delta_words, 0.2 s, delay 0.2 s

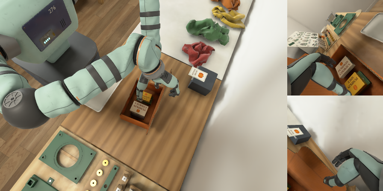R 103 494 230, -1 100 0, 93 0 -36, 40, tips 13 13 105, 18 65 105, 3 65 105. L 34 661 296, 12 99 -3, 34 -2 94, 76, tips 13 6 105, 17 -82 106, 3 -81 106. Base. Camera 780, 5 92 38, 100 -6 0

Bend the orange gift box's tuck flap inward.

R left 1 down 1 near 1 tipaway 0 open 1t500499499m500500500 L left 42 up 27 near 22 tipnear 5 ccw 7 tipright 23 open 5t500501500i500497500m500496499 B500500500
